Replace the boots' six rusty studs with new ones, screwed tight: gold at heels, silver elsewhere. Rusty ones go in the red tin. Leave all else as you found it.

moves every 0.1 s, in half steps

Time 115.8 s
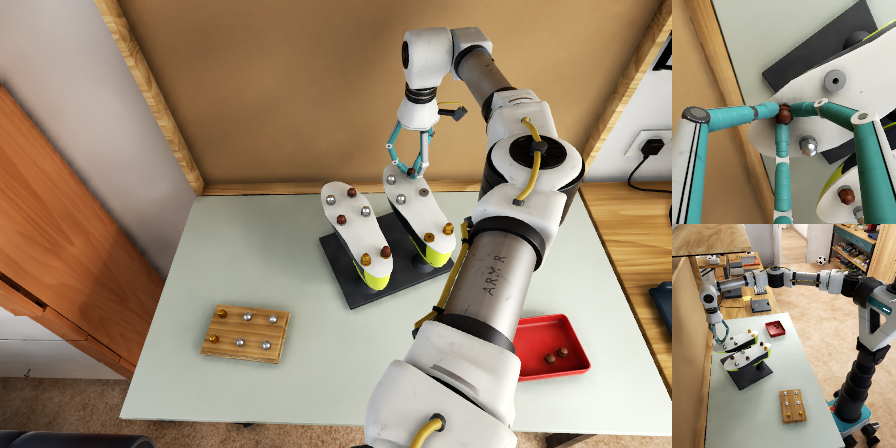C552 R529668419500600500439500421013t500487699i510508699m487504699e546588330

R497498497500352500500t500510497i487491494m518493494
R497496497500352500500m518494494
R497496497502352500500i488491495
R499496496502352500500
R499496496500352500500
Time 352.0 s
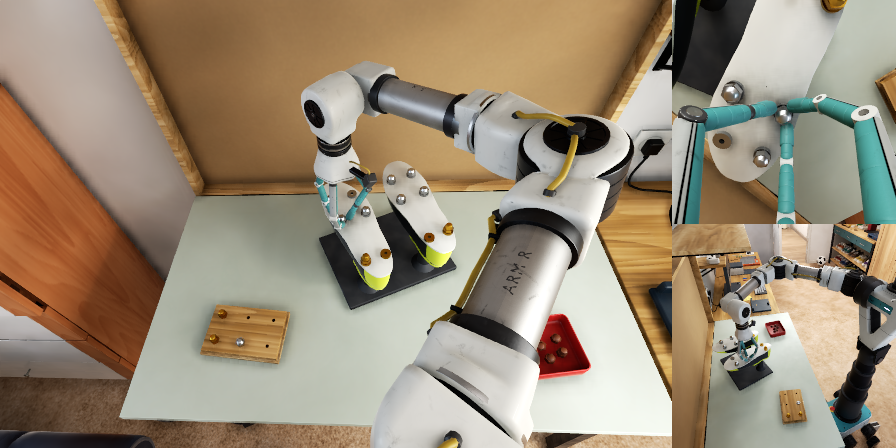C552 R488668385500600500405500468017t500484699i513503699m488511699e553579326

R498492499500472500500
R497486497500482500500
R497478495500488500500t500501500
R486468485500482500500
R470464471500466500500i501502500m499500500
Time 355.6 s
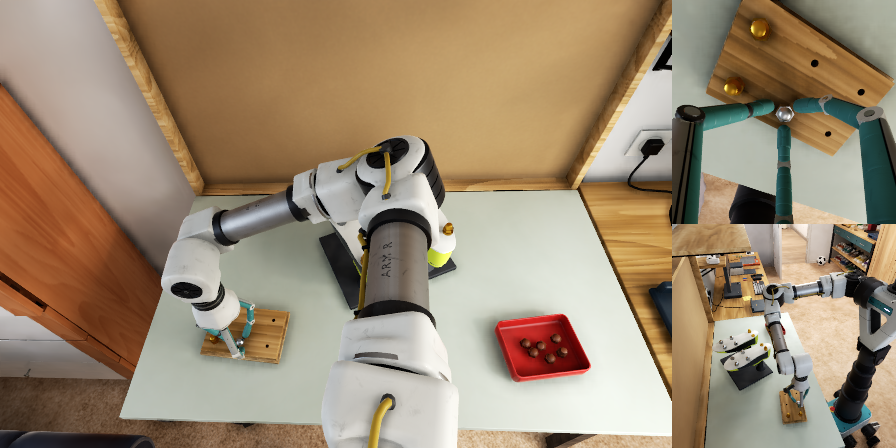C552 R430705331500600500599500487025t500481700i516509700m484510700e511597342

hold
Rt500503500i497499500m502499500
Rt500505500i495498500m504497500
Rt500505500
Rt500505500i495497500m504497500
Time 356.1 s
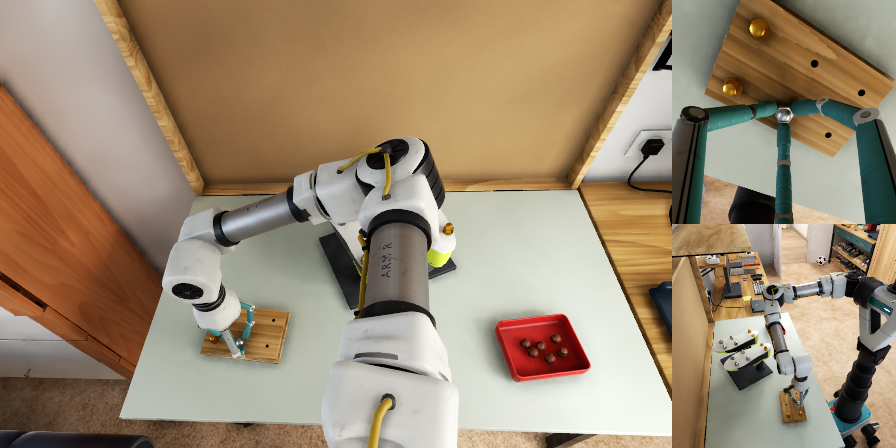C552 R430705331500600500599500487017t500485700i513508700m487507700e511597342

Rt500505500i495497500m505498500
Rt500501500i499499500m501500500
Rt500505498i493496497m506496497
Rt500507497i490494496m509494496
Ri490494496
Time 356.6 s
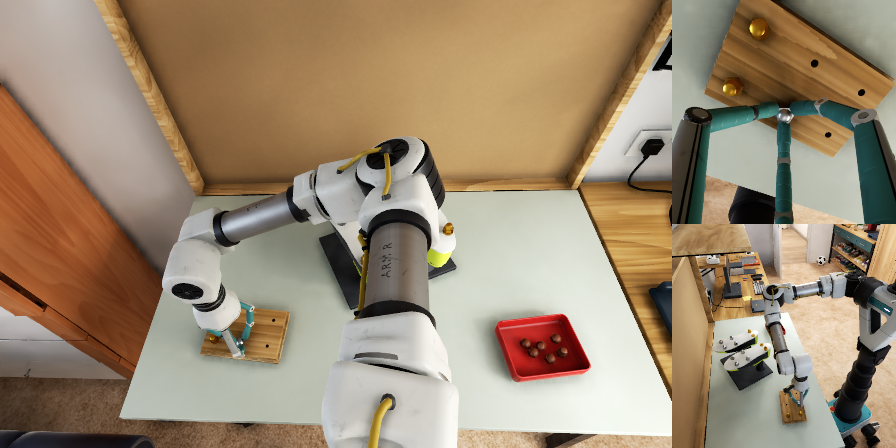C552 R430705331500600500599500487014t500487700i511507700m488507699e511597342

hold
hold
R498490499
R500482498
R500474500
R505468505500496498500
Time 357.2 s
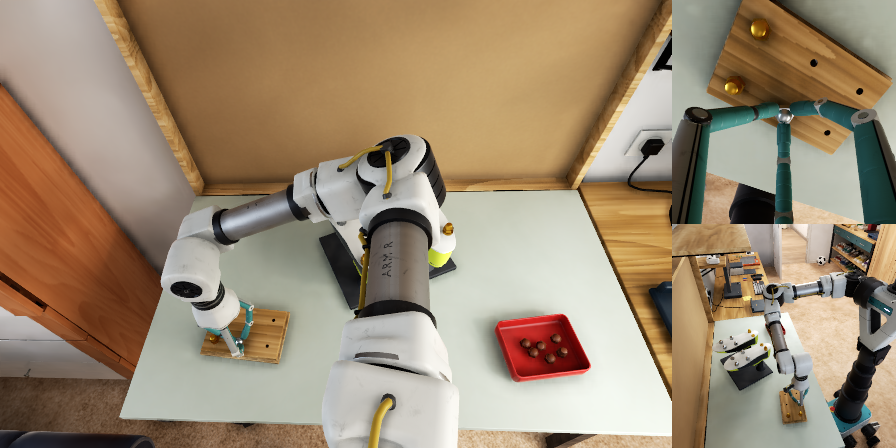C552 R430703331499600500599500487013t500488699i511507700m488507699e512596342

R518454520500484498500
R535440541500470500500
R555426562500454500500
R572422581500442500500
R581418591500434500500e587448476
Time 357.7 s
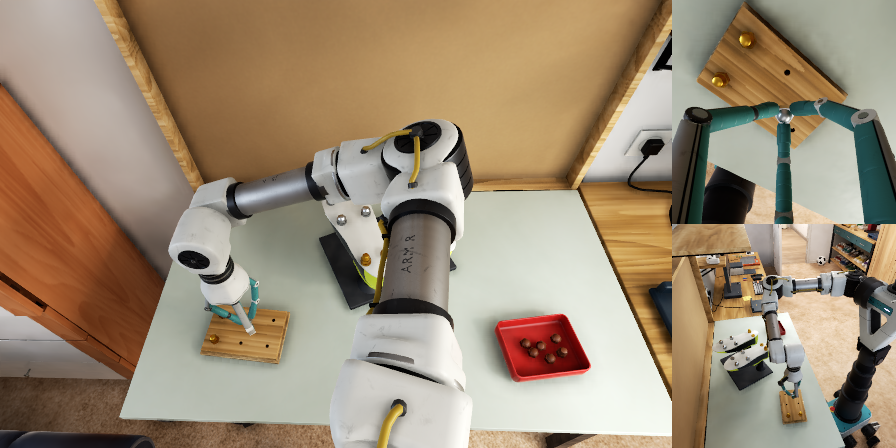C552 R438692340500600500600500508013t500488699i511507700m488507699e521589340

R584418596500430500500e586452472
R585416598500428500500e581456471
R587418599500428500500e575462469
R587418599500426500500
R587414599502426500500
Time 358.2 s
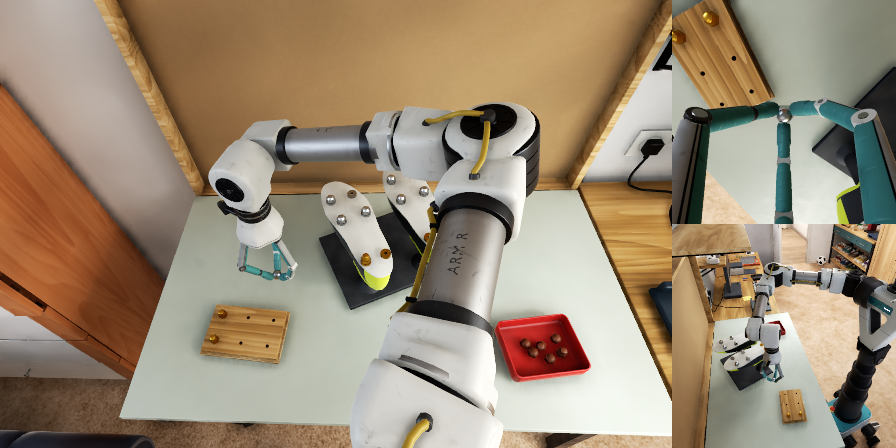C552 R455677360500600499585501553013t500488699i511507700m488507699e537580335

R587418598502426500500
R587418598501428498500
R587420598500428498500
R587426599500428500500
R590444601500428500500
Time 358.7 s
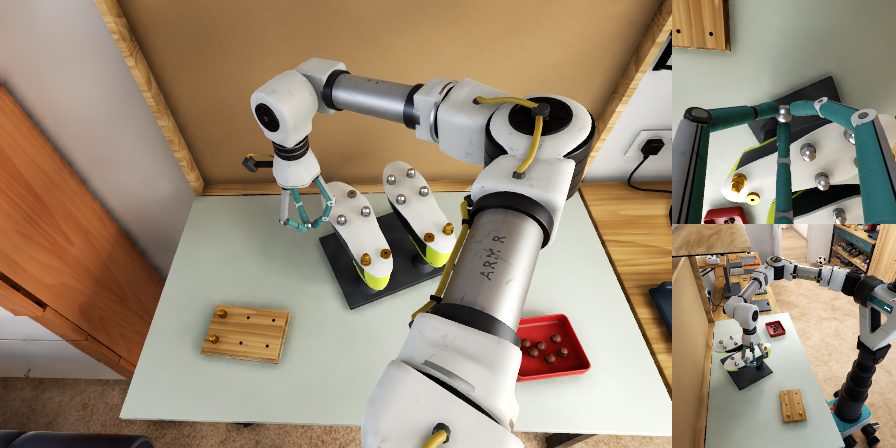C552 R472661380500600499550501586013t500488699i511507700m488507699e545576330

R593468604502428500500
R593492604502428500500
R587508599502432500500
R572516581502444500500
R555514560501458498500
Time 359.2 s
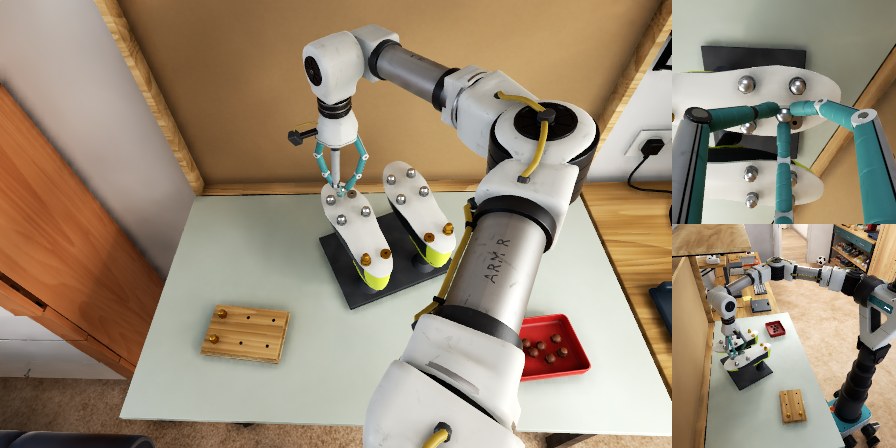C552 R489659400499600499507501600013t500488699i511507700m488507699e545578330

R532508535
hold
R505498503502496500500
hold
hold
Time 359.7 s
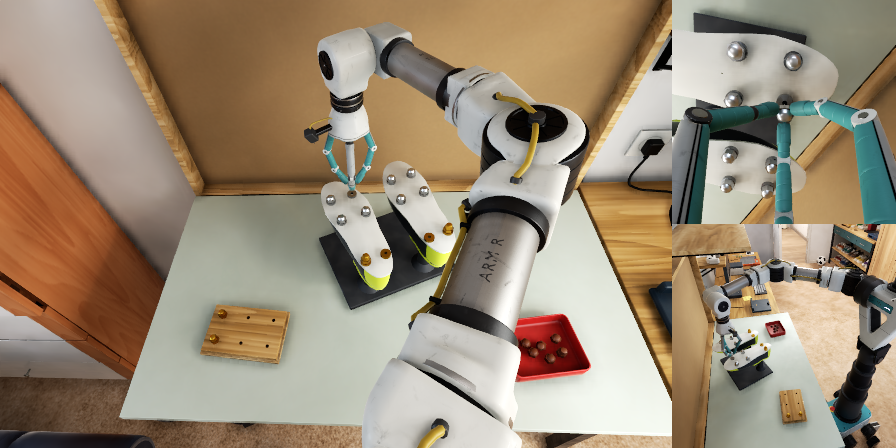C552 R494660405500600500496500600013t500488699i511507700m488507699e544579331

hold
R497506497t500508497i489494495m511494495
R495516497t500510496i486492494m514492494
R495526497
R495530497
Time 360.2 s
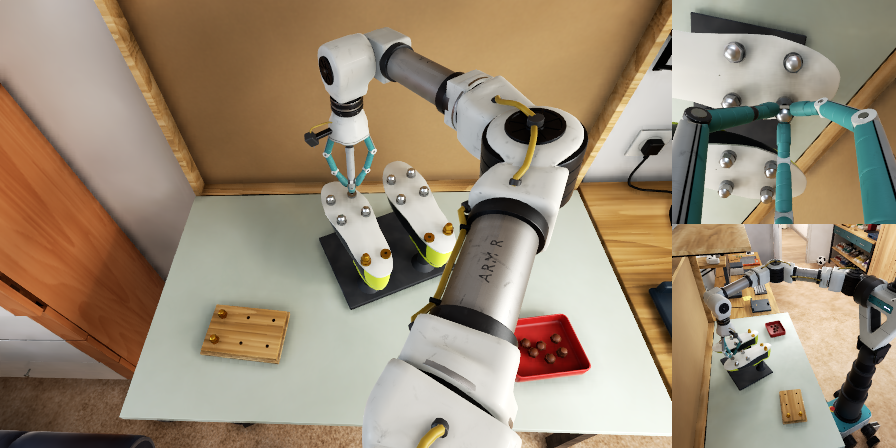C552 R493663405500600500496500600013t500488699i511507699m488507699e544580331

R497526497
R499518496500506500500
R500510498500542500500
R498502499500584500500
R498500499500620500500
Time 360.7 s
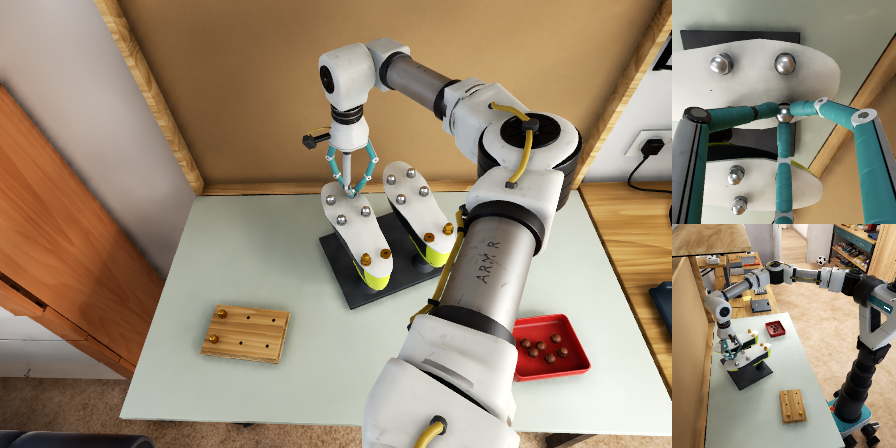C552 R493667405500600500521500598013t500488699i511507699m488507699e544581331

R497496497500636500500
R497498497500642500500
R497498497500644500500e498494500
R499498496500644500500
R499496496500644500500
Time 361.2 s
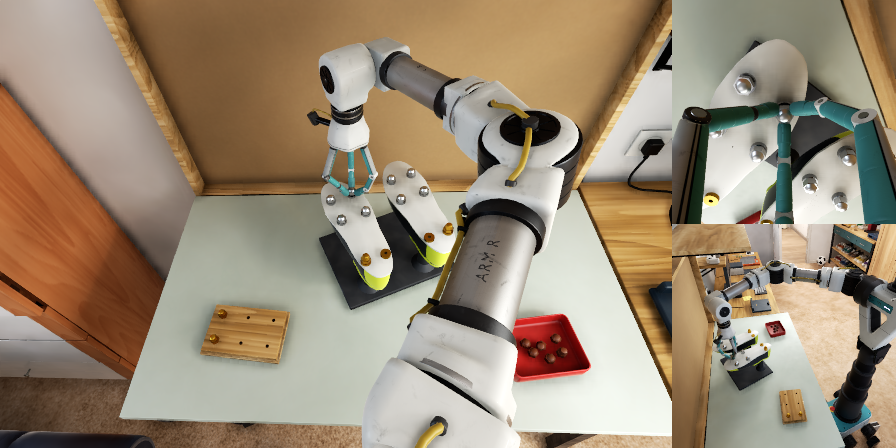C552 R493667405500600500592500540013t500488699i511507699m489507699e544581331

R499496496500644500500
R499498496500644500500
R499498496500644498500
R499498496500646498500
R497498497500646500500i484493494m512491495
